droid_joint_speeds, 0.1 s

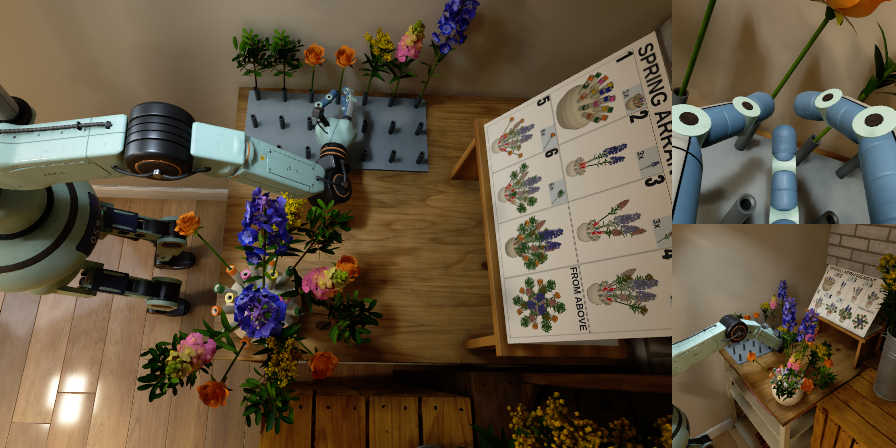R joints -3 61 62 -88 -80 139, 630 283 98, 10 99 -9, 99 -10 -4, 16, tips 0 -16 146, 14 8 147, -14 8 146. Torso joints 204. Base. Camera 589 -324 955, 4 32 -95, 100 1 4

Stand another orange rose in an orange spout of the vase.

[-0.11, 0.04, -0.09, 0.08, 0.08, -0.07, 0.89, 0.000, 0.000, 0.000, 0.000, 0.000, 0.000, 0.000, 0.000, 0.000, 0.000, 0.000, 0.000, 0.00]
